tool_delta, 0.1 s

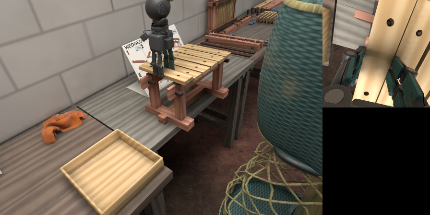R -27 382 792, 0 100 1, 67 0 74, 52. Base. Camera 1438, -6 59 81, 100 10 0

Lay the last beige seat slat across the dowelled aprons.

R500500506500500500490 B500500500
